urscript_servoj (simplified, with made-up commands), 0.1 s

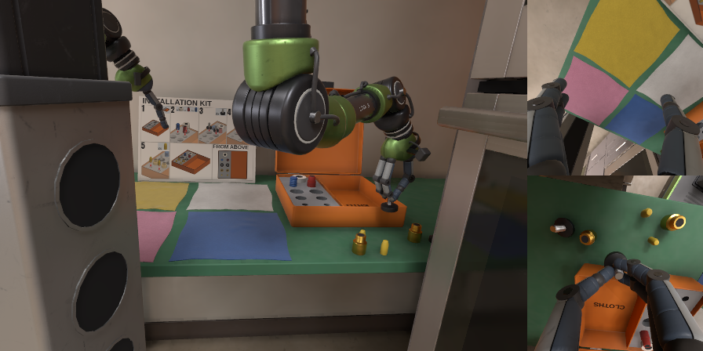R joints 32 -2 102 -20 -65 -149, 433 -478 113, 0 -1 -100, -50 86 -1, 1, tips 0 -9 145, 12 7 147, -12 10 147. L joints 4 -6 127 29 -92 139, 441 193 233, 0 0 -100, 70 -71 0, 126, tips 0 75 145, 12 -74 147, -12 -74 147. Torso joints 766. Base. Camera -312 -287 343, 95 16 -27, 18 -98 5
right: servoj([0.5510, -0.0291, 1.7808, -0.3480, -1.1299, -2.6002])
right: rq_move(254)
right: set_thumb([0.000, -0.009, 0.145])
right: set_index([0.012, 0.007, 0.147])
right: set_middle([-0.012, 0.010, 0.147])
left: servoj([0.0721, -0.1040, 2.2229, 0.5069, -1.6114, 2.4336])
left: rq_move(0)
left: set_thumb([0.000, 0.075, 0.145])
left: set_index([0.012, -0.074, 0.147])
left: set_middle([-0.012, -0.074, 0.147])
set_torso([0.766])
set_base([0.000, 0.000, 0.0000])

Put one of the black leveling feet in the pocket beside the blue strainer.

right: servoj([0.4582, -0.0198, 1.8390, -0.3977, -1.2310, -2.5265])
right: rq_move(255)
right: set_thumb([0.000, -0.005, 0.142])
right: set_index([0.012, 0.002, 0.145])
right: set_middle([-0.012, 0.005, 0.145])
set_base([0.000, 0.000, 0.0003])
